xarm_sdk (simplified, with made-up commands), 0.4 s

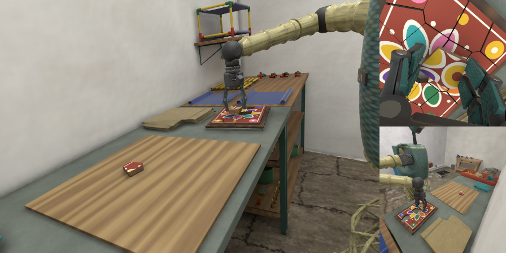R 567 -428 80, 1 0 -100, 95 31 1, 61. Base. Camera 328 579 344, 41 -86 -31, -91 -38 -13
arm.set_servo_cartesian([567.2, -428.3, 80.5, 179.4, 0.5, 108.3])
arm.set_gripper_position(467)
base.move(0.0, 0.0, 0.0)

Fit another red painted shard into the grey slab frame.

arm.set_servo_cartesian([533.2, -470.5, 68.1, 180.1, 0.3, 114.9])
arm.set_gripper_position(387)
